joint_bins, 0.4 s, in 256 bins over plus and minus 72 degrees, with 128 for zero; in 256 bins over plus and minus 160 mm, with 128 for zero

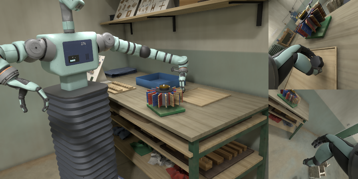R joints 19 89 -14 98 131 -71 -17, 439 -419 1069, 0 1 -100, 71 70 0, 52, tips 13 7 105, 17 72 105, 4 72 105. L joints 24 69 -28 45 146 -88 -72, 402 573 875, 0 0 -100, -53 85 0, 36, tips 12 -14 105, 18 -62 105, 3 -62 105. Torso joints 319. Base. Camera 1140 -656 1286, -67 69 -27, 73 68 -8

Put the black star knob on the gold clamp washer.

128 128 128 128 128 128 128 167 128 128 128 128 128 128 128 128 128 121 140 132 148 130 133 140 66 128 128 128 128 128 128 128 128 128 128 128 128 128
